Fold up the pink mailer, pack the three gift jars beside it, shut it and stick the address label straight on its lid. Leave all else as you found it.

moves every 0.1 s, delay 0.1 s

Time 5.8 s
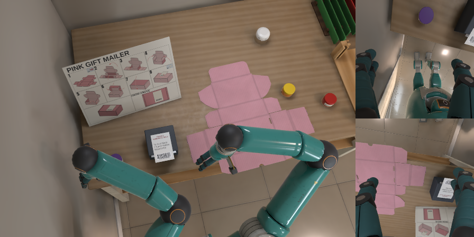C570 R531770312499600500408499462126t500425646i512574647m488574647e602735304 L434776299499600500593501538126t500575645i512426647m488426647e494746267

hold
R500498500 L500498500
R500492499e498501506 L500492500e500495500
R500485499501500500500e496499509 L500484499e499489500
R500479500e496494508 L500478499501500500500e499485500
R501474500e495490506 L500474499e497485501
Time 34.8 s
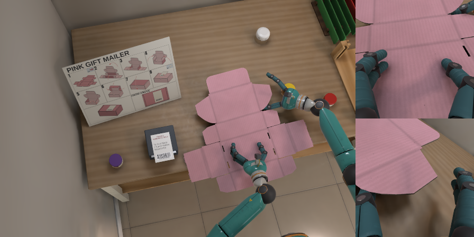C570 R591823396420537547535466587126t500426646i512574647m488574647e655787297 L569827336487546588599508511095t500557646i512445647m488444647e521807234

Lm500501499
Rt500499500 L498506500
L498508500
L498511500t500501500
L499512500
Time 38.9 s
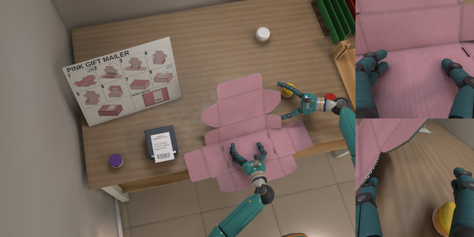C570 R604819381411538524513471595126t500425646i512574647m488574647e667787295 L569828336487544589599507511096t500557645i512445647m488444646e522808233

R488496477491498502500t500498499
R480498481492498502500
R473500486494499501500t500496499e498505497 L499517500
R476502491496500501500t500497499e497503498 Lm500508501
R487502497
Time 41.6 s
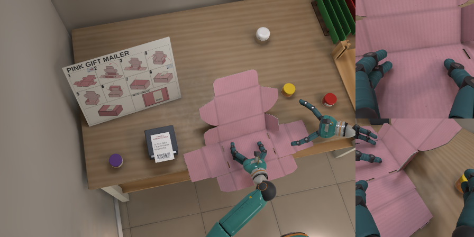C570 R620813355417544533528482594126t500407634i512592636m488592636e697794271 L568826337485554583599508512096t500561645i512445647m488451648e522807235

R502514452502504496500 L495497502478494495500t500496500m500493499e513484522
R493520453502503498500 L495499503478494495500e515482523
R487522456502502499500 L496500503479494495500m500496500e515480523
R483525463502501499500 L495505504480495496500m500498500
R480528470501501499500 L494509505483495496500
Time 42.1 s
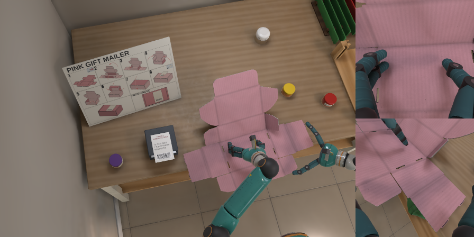C570 R618821331422547541534477591126t500398626i512601629m488601629e708795249 L565824337483582554598507520096t500558645i512445647m488445647e529797248

R477528485501501500500 L496514505490497498500
R476526499500501500500 L497517504
R478518512 L498513503
R482510520 L497512501
R490504515 Lt500500501
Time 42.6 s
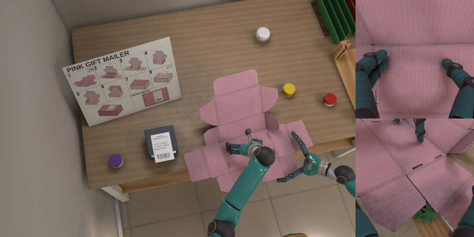C570 R606833328423547543535475590126t500397625i512601629m488601629e700804245 L564828339486589544598505521096t500557645i512445647m488444647e533792252

R496501508
Rt500501501
Rt500502501 Lt500501501
R499499505
L499514498m500502500
L498515498t500502501
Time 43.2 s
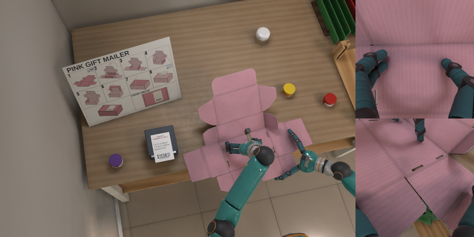C570 R605834330422548541533476591126t500398625i512601629m488601629e698804249 L564828340486588545597504522095t500556646i512445647m488443646e533792252

L498516497
L498517497
L499518498t500502500
Lt500503500
Lm500503501
hold
Lt500504500
Lm500504502
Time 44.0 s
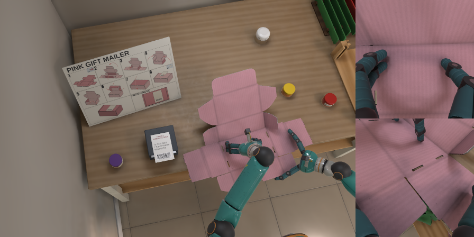C570 R605834330422548541533476591126t500398625i512601629m488601629e698804249 L564828340486588545597504522095t500556646i512445647m488443646e532793252

R499497506
R497485510
R494473515501501501500 Lt500505500m500505501
R493466521500501501500t500500501
R492467525499501500500 L499518497496501502500
R491475532498501500500
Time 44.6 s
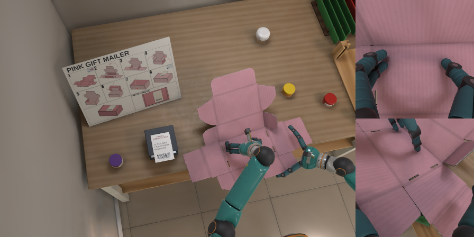C570 R603824333421548539531477592126t500398625i512601629m488601629e698802254 L564828340485588545597505523095t500556646i512445647m488443647e533792252

R490484537496500499500
R491495541496499498500
R491505542497499498500t500502502
R493514537497499499500t500503502
R498517530496500501500
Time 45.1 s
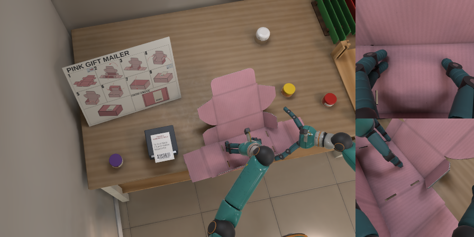C570 R599817349421552531527485595126t500397625i512601629m488601629e690797273 L564828340485588545597504523096t500557646i512445647m488444646e533792252

R517515510496501501500
R537510491497501501500 L499517496
R545511486498500501500 Lm500505502
R541514492498500501500
R522511508497499501500 L500517497
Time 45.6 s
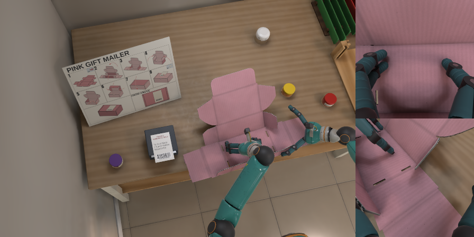C570 R610824352420553527527493596126t500399626i512601629m488601629e693796271 L564828340485588545597504523096t500557646i512445647m488444646e533792252

R502506523497497501500 Lt500504499
R486502527498494501500
R478501523498492500500 Lm500504501
R472500517498492499500 Lt500504500
R470500511499492500500
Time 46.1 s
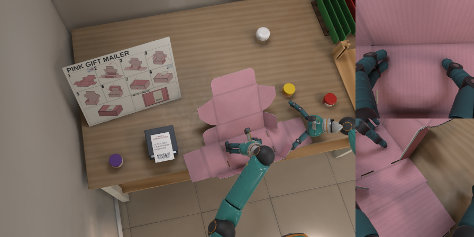C570 R611827360417553517519497598126t500398625i512601629m488601629e685795280 L564828340484588544597505524096t500557645i512445647m488444647e533792253

R469502504499492500500
R473503498498493500500t500501501
R499501497
R525500497499501499500
R536501492500504499500 Lm500504501
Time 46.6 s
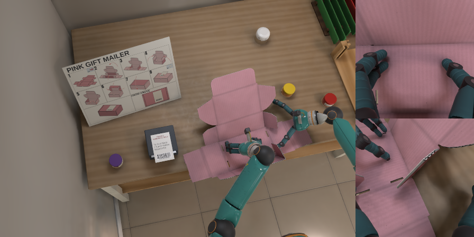C570 R599827361415553505506500600126t500398626i512601629m488601629e674792289 L564828340485588544597505524096t500558645i512445647m488444647e533792253

R531501484500504500500
R521503473500503500500t500499499 Lm500504500
R513504468500503501500 Lt500504501
R507504479
hold
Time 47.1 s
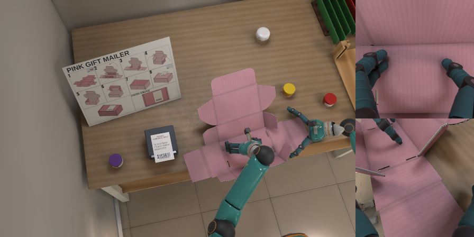C570 R613828350416553511512499599126t500398626i512601629m488601629e690796275 L564828340485588544597505523096t500557645i512445647m488444646e533792252

Lt500503500
hold
R497502500
R486504494500501502500
R474505489500502503500
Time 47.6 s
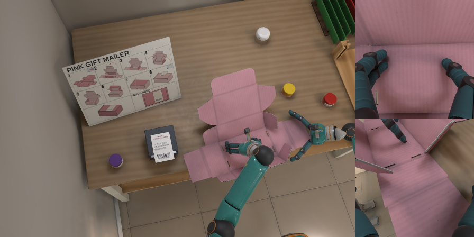C570 R613828348416553511512500599126t500398625i512601629m488601629e691796273 L564828340486588545597504523096t500557646i512445647m488444646e533792252

R471503494
R473498505500500501500 Lm500504502
R477496514499495500500
R480496518497490500500
R480497514496485500500
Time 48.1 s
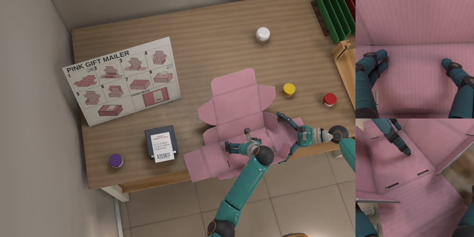C570 R599828347414550509511500599126t500398625i512601629m488601629e684799276 L564828340485588545597504523096t500557646i512445647m488444646e533792252

R478499508496481500500 Lt500504499
R477500503496480499500
R479500502497482499500
R484499503498489500500 Lm500505501
hold
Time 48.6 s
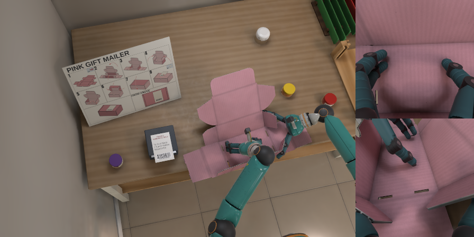C570 R590828349417550477477506597126t500398625i512601629m488601629e665790294 L564828340485588545597505523096t500557645i512445647m488443647e533792252

hold
Ri500501499 L500518495
Lt500504501m500507501
R494498501499500499500i500501500m500491505
R497496499500499499500i500500501m500487508
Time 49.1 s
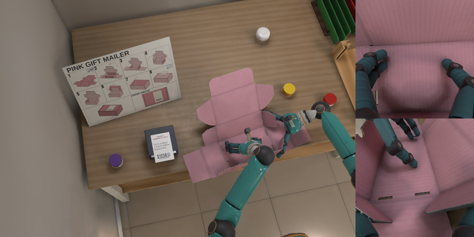C570 R589828349417549474473506596126t500398625i512602629m488601629e662788295 L564828340485588545597505524097t500557645i512445647m488443647e533792252

R500494498502498500500i500499500m500487508 L500518496m500507501
R502494498502497500500i500497502m500488508 Lm500507501
R504496498502497500500m500488508 Lt500503500m500507501
R506496498503497501500m500489507
R506496497503497501500m500489506 Lt500502500m500507501
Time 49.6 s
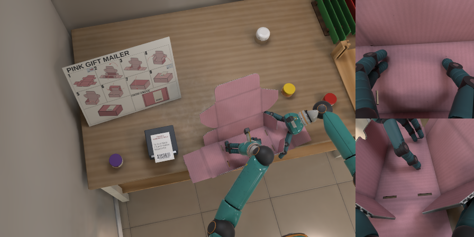C570 R590825348418550473470502595126t500398625i512601629m488582642e664788295 L564828340485588545597504523097t500558646i512445647m488443647e533792252

R505498495m500489504
R503500494t500505504i500496503m500497501 Lm500508501
R501501493500499500500t500512509i500491507m500492503 Lt500502500
R501501494t500518512i500486510m500487505
R500501497t500514509i500488508m500483506
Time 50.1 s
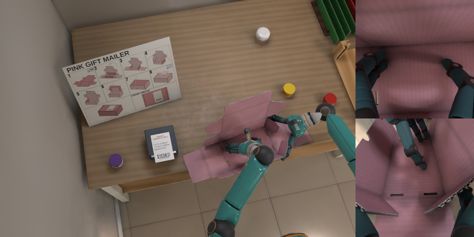C570 R592824345418550472467500594126t500403630i512596633m488578644e668790293 L564828340485588545597504523097t500558645i512445647m488443646e533792252

Rt500512507i500488506m500480507 Lt500502500
Rt500514508i500484506m500475506 Lm500509501
Ri500486505
Rm500477505 Lt500501500
Rt500513507i500489505m500472503
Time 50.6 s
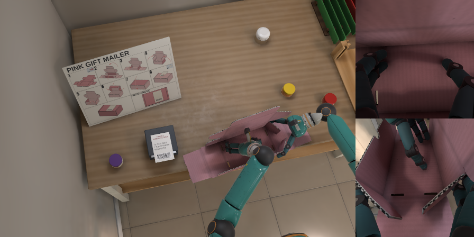C570 R592823345418550472468499595126t500420640i512575643m488569647e669790292 L564828340485588545597504523097t500558645i512445647m488443646e533792252

Rt500512506i500490504m500471502 Lt500501501m500510502
Rt500512506i500490505m500470502
R497503497t500515506i500490504m500467501
R494503497t500514506i500490504m500466501
R492503496i500489503 Lm500511502
Rt500515506
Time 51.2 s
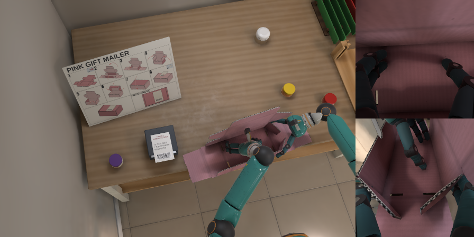C570 R592823345418550472467500595126t500420642i512568647m488566646e668790293 L564828340486588545597504522096t500557645i512445647m488442646e532792252

Lm500512501
L499517497m500513501
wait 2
R495503498i500490503 L500502497498500503500t500511500i500491500m500504502
R496503499 L499486496498502502500t500522499i500484500m500496504
R499503501 L497469493502510501500t500529493i500480497m500476498
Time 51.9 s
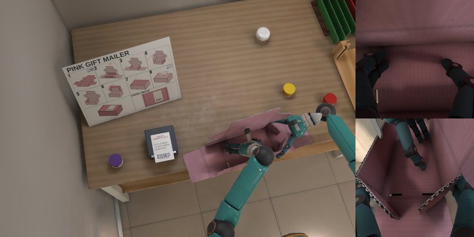C570 R592823344418550472467500594126t500418641i512565648m488564646e668790293 L564828339486589544598505522096t500558646i512443647m488448647e532793252

R502505502i500495502m500471502 L495458488505518500500t500525489i500474490m500466489e472500494
R502506501 L493460484505522499500t500515489i500480489m500472487
L492463484505523498500t500508494m500482490
L489470486505523498500t500503497i500493495
R502507500 L485479489504523497500i500495496
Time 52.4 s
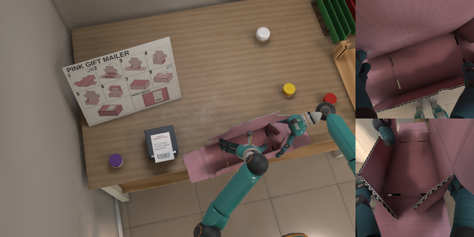C570 R591822345418549472467500595125t500418642i512561650m488560647e668790293 L561807333503585552600503491126t500591635i512413638m488413638e519793249

R502507500500500499500 L480489491503524497500i500496498
L477496494503524497500i500496498m500499499
R503507498500500500500 L474502495503524497500i500496498
R504507497500501500500 L472505496502524497500
R505506496500502499500 L472507496502524497500
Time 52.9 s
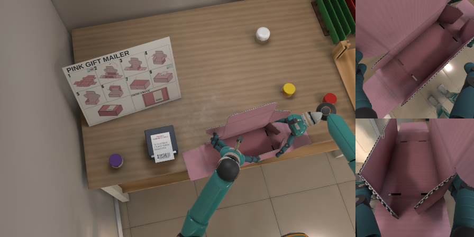C570 R592822345417550473469499595126t500419642i512562650m488561647e669790292 L551801328530581551586500449126t500592634i512410636m488410636e503793242

R505506496500502499500i500494501 L472507496502524496500
R505506496499502500500 L472508497502524496500
R505506496499502500500 L473509497502523496500
R505506496500502499500 L475515498502523496500i500498499
R505506497500502499500 L478523499502523496500i500500501
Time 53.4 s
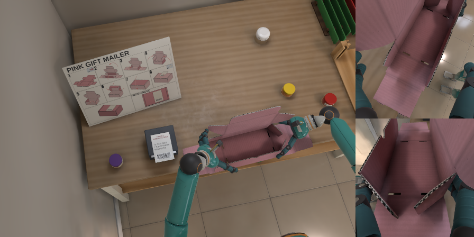C570 R593822344416549478474499597125t500419642i512561650m488561647e673792289 L537804325555576535556498417126t500592634i512408635m488409636e493790237

R505507497 L482533500502520496500i500502501
R505507497499502500500 L488540502501517496500
R505507497499503499500 L498539503500514497500i500502501
R505506497500503499500 L507531504501510498500
L515524504
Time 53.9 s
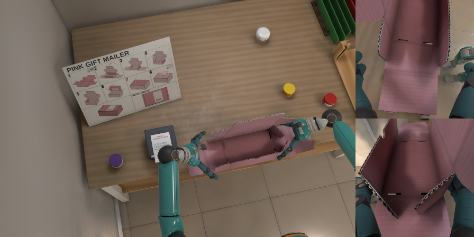C570 R595822343415550481477499597125t500419642i512561650m488561647e676793287 L530820325570570515523497403126t500592634i512409636m488409636e495786242

L520517504500501500500
L513509503
hold
L500501500
hold
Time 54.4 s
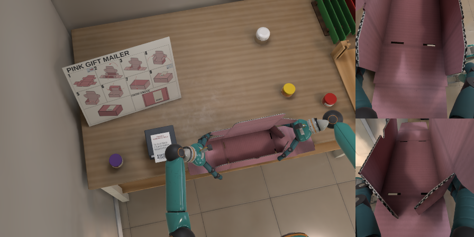C570 R595822343415550482478499598125t500419642i512561650m488561647e677794286 L537827327571569512519498402126t500592634i512409636m488409636e499788245

hold
hold
R500500500500500500500
hold
Rt500523508i500490502m500467499
hold
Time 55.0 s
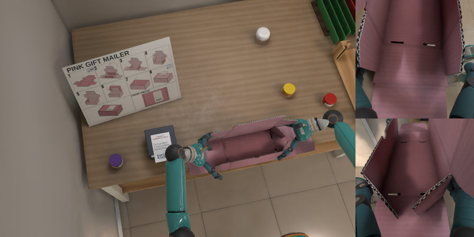C570 R595821343415550481478499598122t500420642i512559650m488559647e677794286 L537827327571569512519498402126t500592634i512409636m488409636e499788244

R500500500t500523508i500493502m500469499
hold
hold
hold
hold
Rt500511504i500498500m500485501 Lt500491506i500509506m500509506
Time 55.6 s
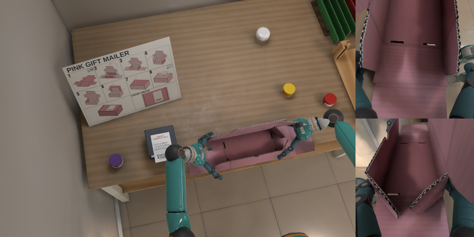C570 R595820343415549481478499597118t500422644i512556652m488557647e677793287 L537827327571569512519498402126t500592634i512409636m488409636e499788244

Rt500499500i500499500m500499500 Lt500488508i500512508m500513508
Rt500498500i500502500m500501500 Lt500488508i500512508m500512508
Rt500498500i500502500m500502500 Lt500490507i500511507m500511507
Rt500499500i500503500m500503501 Lt500490504i500497498m500510504
Rt500498498i500511496m500511500 Lt500490503m500512503
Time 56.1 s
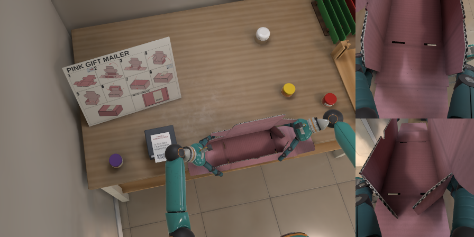C570 R595821343415550481478499597126t500415641i512560651m488561647e677793286 L537827327571569512519498402126t500579644i512421644m488423645e499788244

Ri500519492m500515498 Lt500504498m500511501
Rt500501500i500522490m500515497 Lt500507497i500502501m500501500
Rt500504501i500519490m500508497 Lt500497501i500511505m500505502
Rt500505502i500514492 Lt500482506i500519508m500513505
Rt500505502i500505497 Lt500474507i500521507m500522505
